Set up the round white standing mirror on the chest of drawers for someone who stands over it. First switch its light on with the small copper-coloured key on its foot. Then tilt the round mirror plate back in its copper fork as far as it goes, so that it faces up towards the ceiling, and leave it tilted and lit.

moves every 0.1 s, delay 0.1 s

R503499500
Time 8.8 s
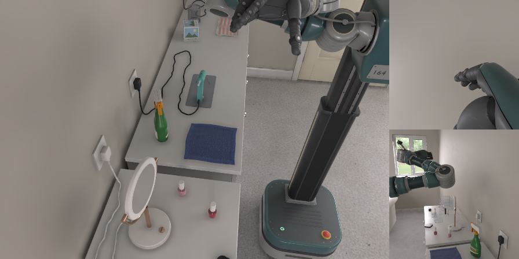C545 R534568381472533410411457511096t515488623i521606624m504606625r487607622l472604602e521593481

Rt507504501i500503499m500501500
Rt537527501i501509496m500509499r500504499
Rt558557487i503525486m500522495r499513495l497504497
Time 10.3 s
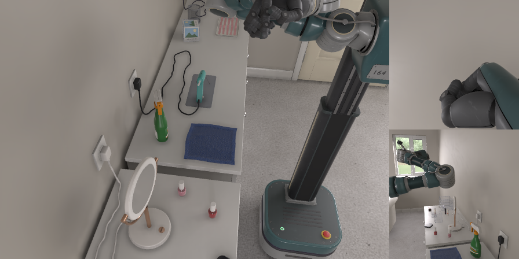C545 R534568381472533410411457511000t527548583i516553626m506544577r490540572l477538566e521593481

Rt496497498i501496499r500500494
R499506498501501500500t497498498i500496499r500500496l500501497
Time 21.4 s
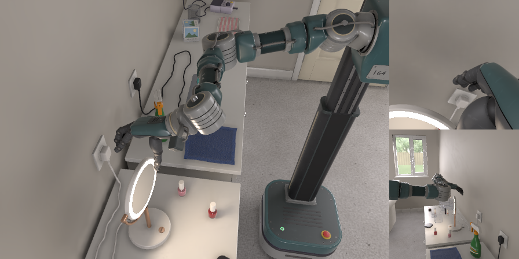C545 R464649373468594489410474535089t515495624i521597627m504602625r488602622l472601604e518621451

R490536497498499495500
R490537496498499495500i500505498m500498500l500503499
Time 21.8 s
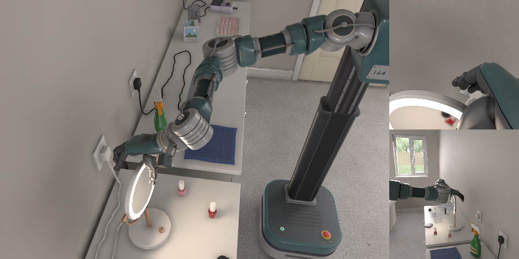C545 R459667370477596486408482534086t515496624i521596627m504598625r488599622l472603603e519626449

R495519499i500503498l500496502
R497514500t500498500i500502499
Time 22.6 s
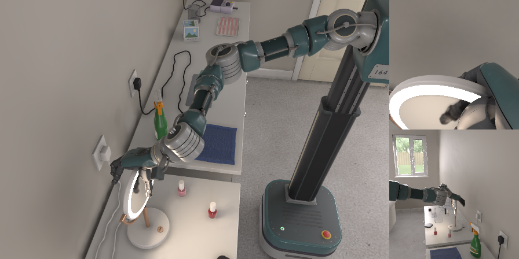C545 R457673369477596485407484534087t515496625i521598627m504598625r488598622l473595607e520628447

Rt500515502i500496501m500496500
Rt500510501i500497501
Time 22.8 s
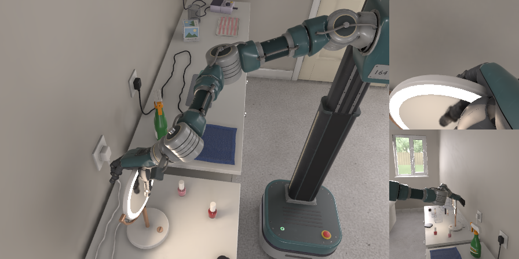C545 R457673369478596485407484534079t515503626i521598626m504596625r488596622l472595607e521628446

Rt500489498i500501499m500503500r500502500l500504498
Ri501505498m500488500r500488500l497500500
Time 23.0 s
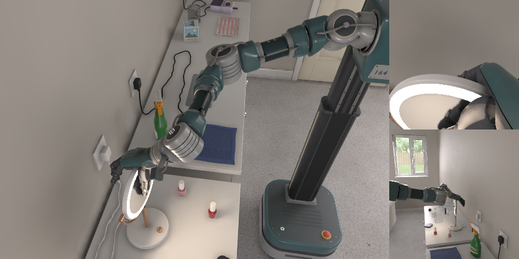C545 R457673369478596485407484533073t515508626i521596627m504594625r488596622l472594607e521628446

Rt500489498i501491502m499490501r498486501l497489504
Ri503485502m499487499r496485500l497487504
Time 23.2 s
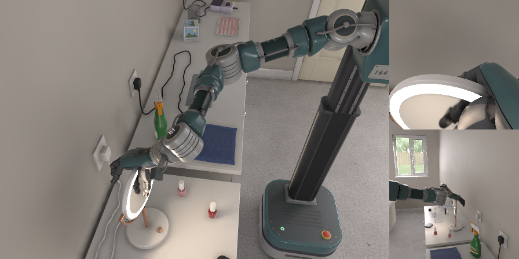C545 R457673369478596485407484534081t515496625i521596627m504590626r488591622l471593608e521629446

Ri502485502m499488499r498486499l498487503
Ri501485501m500489499r500486498l499487502
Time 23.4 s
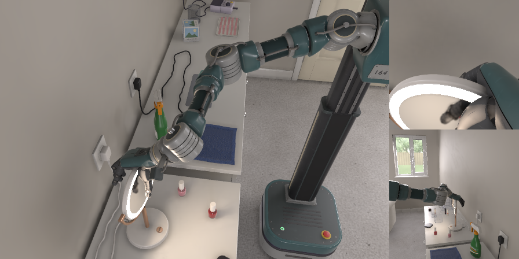C545 R457673369478596485407484534071t515495624i523580629m503581625r485580622l469581611e520629446

Ri499485500m500490500r501487498l500487501
Ri499487499m501490499r501488498l500487500
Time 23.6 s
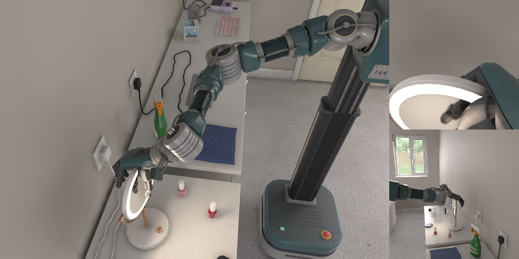C545 R457673369478596485407484534065t515495624i523575630m503575625r485572621l469576612e520629446

Ri499490499m501490499r501489498l502488500
Ri499492498m501490498r502490498l503490499
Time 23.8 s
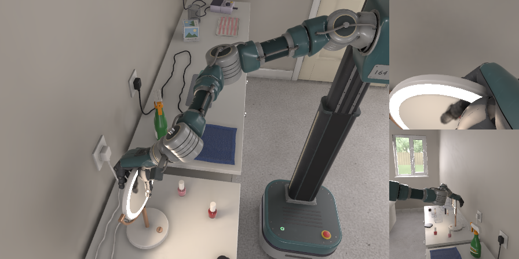C545 R457673369478596485407484534056t515495624i522564629m504567624r486563620l469565612e520629446

Rm500490498r502490498l503493499
Ri500497499m500490497r501491497l501497499
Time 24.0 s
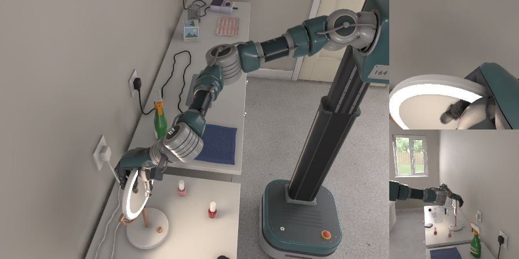C545 R457673369478596485407484534052t515495624i522560628m504563623r487559619l471561612e520629446

Ri500495498m500490497r501491497l501498499
Ri500494498m501490497r501491497l501498499
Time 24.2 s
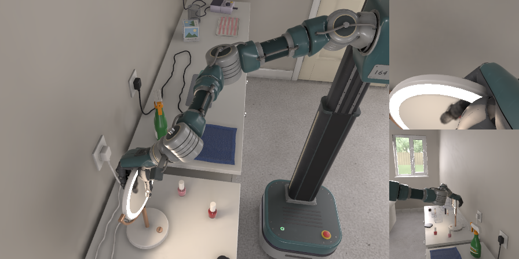C545 R457673369478596485407484534047t515495624i522558627m504555621r488552616l472559611e520629446

R502509500500500498500m501491497l502497499
R503507500499499495500i499496498l501497498
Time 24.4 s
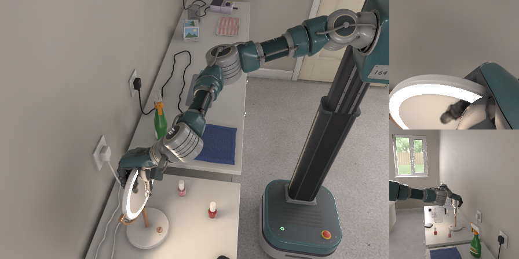C545 R457673369479597485407485534041t515495624i521554625m505549619r489547615l473557610e521629446

R505507499497498492500i499497498l501497498
R506507498496498489500i500497498
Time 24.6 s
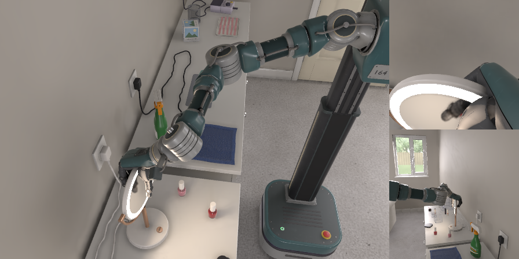C545 R458673369484597483406490533039t515495624i521551624m505546618r489545615l473555609e520628447

R505507499496498487500i500497498l502497498
R502507500495499486500i500496498l502497498
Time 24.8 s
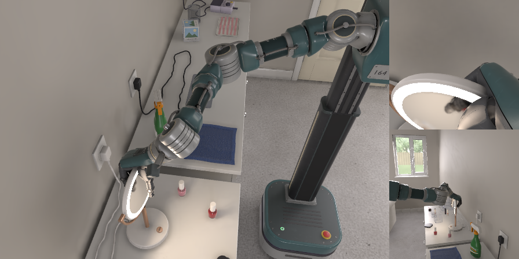C545 R459673368491598481405497532039t515494624i521550623m505547619r488547615l474554608e520628447

R501507501495500485500i500496497m500498498r501498498l502497498
R501508501494500484500m500497497r501496498l501497498
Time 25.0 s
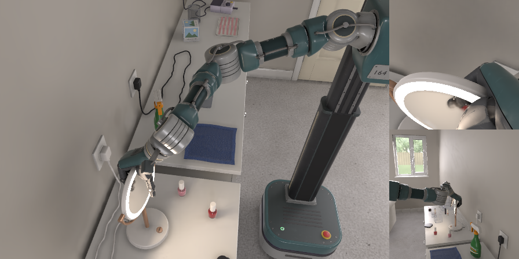C545 R459674368502597477406509531038t515494624i521548622m505547619r489547615l475551607e520627446

R501508501494500484500m500496497r501495497l501497498e500498493
R501507501494500483500i499496497m500495497r500494497
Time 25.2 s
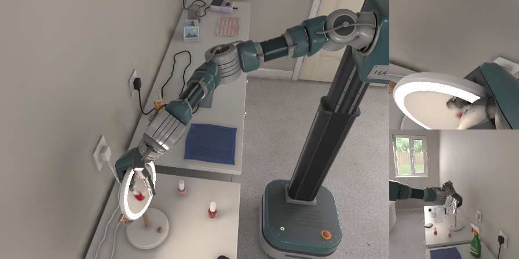C545 R459674368509596475406517531038t515494624i521547621m505547618r489547615l476550606e520627445

R500507501494500483500i499495496m500495498r500494497
R500507501495500484500
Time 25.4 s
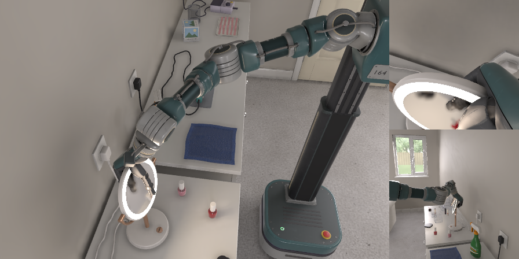C545 R459675368520594471409528530037t515494624i520546620m505546617r489545614l476548605e521627443

R500507501496500486500
R499508501496500490500
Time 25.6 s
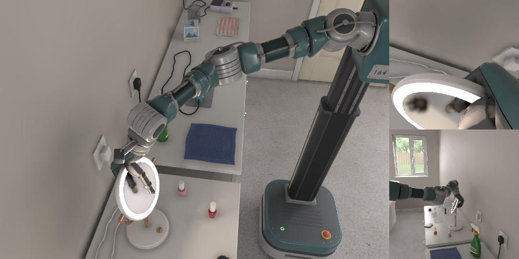C545 R459675368529591469412538529035t515494624i520544618m504544617r488543614l476548605e521627440

R499509502497499492500i500501502m500504502r500504502
R500510502498499494500m500507503r499508503
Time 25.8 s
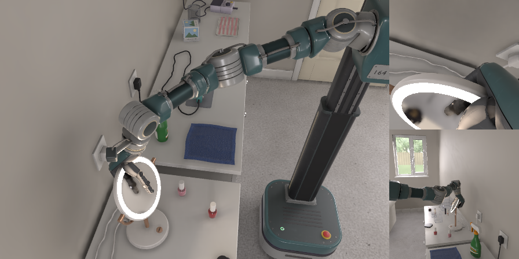C545 R458676368533588467414543528034t515494624i520543617m505543616r489542613l476548604e522626438

R501510502499500495500i500503502m500504502r500506503
R500510501499500495500r501501500
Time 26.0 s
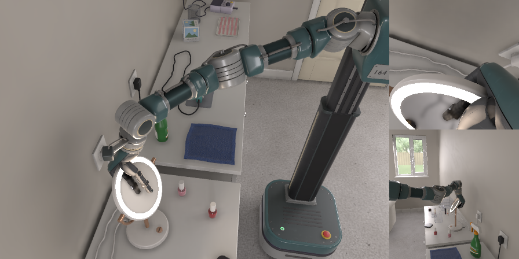C545 R458676368536587466416546527038t515494624i520545620m505548619r488549616l476548604e522626437

R501510501m500498499r501498499
R502509500499500496500r500498499
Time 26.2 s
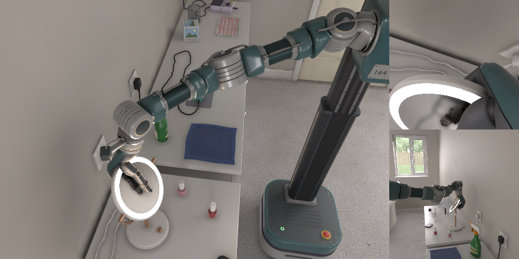C545 R457677369538586465417548527038t515494624i520546620m505547619r489548615l476548604e523626435

R503509501i500499500
Rr500499500
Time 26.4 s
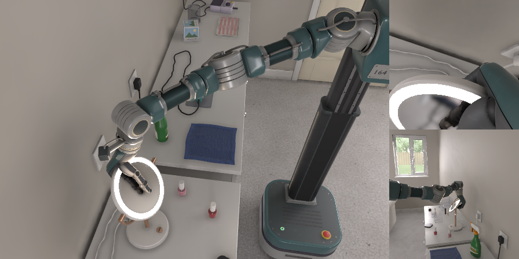C545 R458677369538585465417549527037t515494624i520546620m505547618r489547615l476548604e523626435

hold
hold
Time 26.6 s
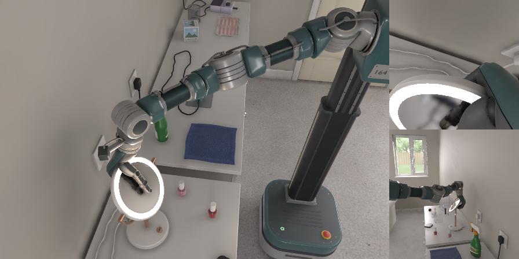C545 R458677369538585465417549527037t515494624i520545620m505546618r489546615l476548604e523626435

R502502500501500499500t500519500i501535506m499534507r499535507l495532506
R502493500502500501500t500515500i501544506m499542507r499544507l496539505
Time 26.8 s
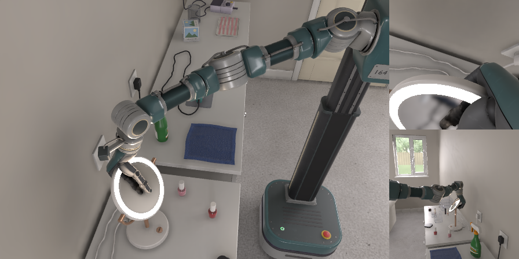C545 R458677369538586466417548528040t515497624i520551622m504552620r488552618l475554607e523626435

R503480499503499503500t500508500i501542504m500543505r499539505l497537501
R505465500505499507500t500496501i500529499m500525501r500522501l500522496
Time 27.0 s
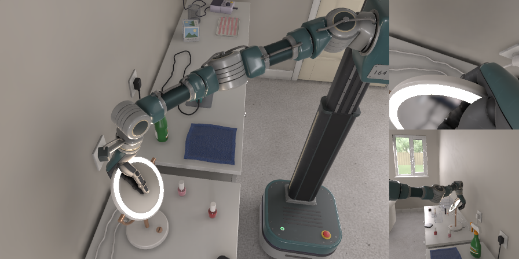C545 R457676368537587467416546528059t515506624i521580626m504580625r488581623l472580611e522625436

R507450500507500511500t500485500i500518499m500521500r500521499l501515495
R508443500509500514500t500485499l501512495
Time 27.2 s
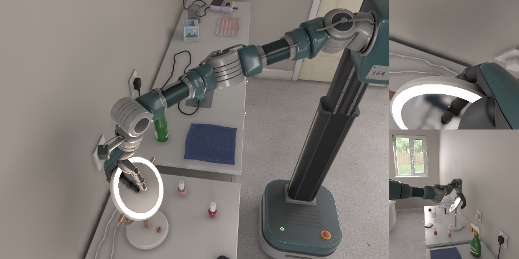C545 R457665368529592472412537530084t515500625i521600625m504598626r488596623l472595607e521623438

R510445498510499515500t500488498i500505499l500509495
R511451496510498515500i500503499l500506497
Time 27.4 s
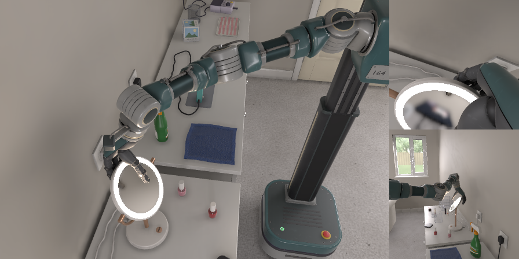C545 R458655368521595477409527532096t515492624i521603625m504605626r488605622l472600605e521620437

R514459497510495515500
R518466499509491514500
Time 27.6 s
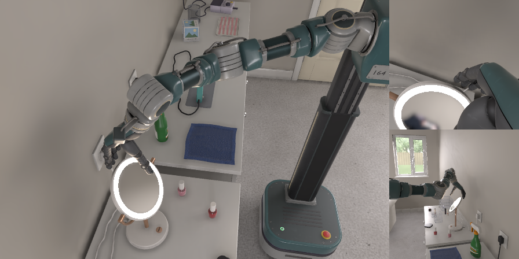C545 R460646367510598485406515532096t515488623i521605624m504606626r488606622l472602604e521618437

R521473501508488513500
R523478501507487513500
